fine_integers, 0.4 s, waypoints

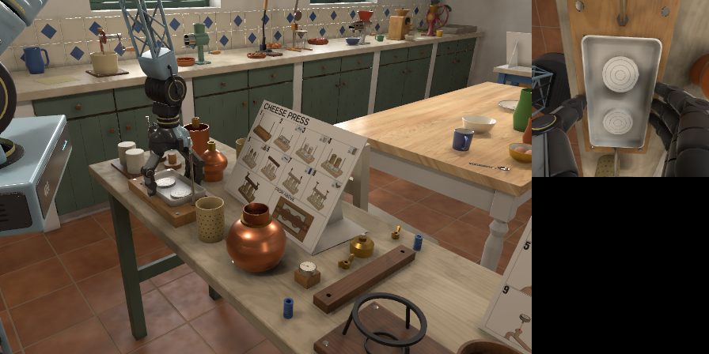R 391 420 56, -1 2 -100, 92 39 0, 106, tips 0 -68 176, 30 61 178, 0 61 178, -30 61 178. Camera 336 -713 580, 26 87 -42, 96 -28 0
39125,42010,5576,-17199,-26024,-185,10577,0,-6772,17586,3034,6129,17849,0,6135,17804,-3034,6124,17771

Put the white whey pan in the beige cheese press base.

39181,41993,5443,-17172,-25908,-61,10941,0,-7019,17587,3034,6304,17779,0,6312,17733,-3034,6360,17762
